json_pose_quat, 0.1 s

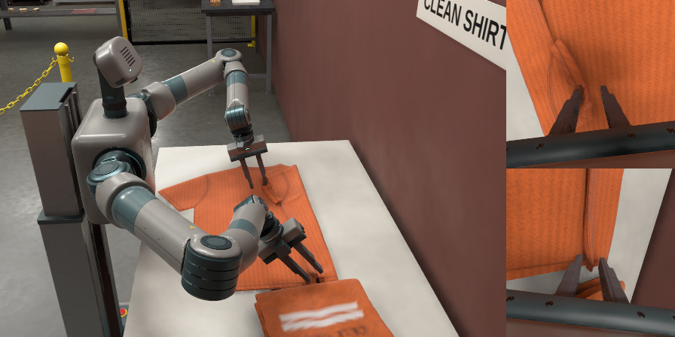R 568 -285 835, 63 0 -78, 78 0 63, 32. L 465 201 836, 26 0 -97, -97 0 -26, 39. Base. Camera 333 -1327 1733, 7 87 -48, 100 -8 -1
{"right": {"position": [0.568, -0.285, 0.835], "rotation": [0.234, 0.666, 0.668, 0.234], "gripper": 0.032}, "left": {"position": [0.465, 0.201, 0.836], "rotation": [0.094, -0.703, 0.700, -0.091], "gripper": 0.039}, "base": [0.000, 0.000, 0.000]}

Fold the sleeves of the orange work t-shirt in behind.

{"right": {"position": [0.552, -0.285, 0.837], "rotation": [0.192, 0.680, 0.681, 0.193], "gripper": 0.036}, "left": {"position": [0.447, 0.201, 0.836], "rotation": [0.067, -0.706, 0.703, -0.061], "gripper": 0.042}}
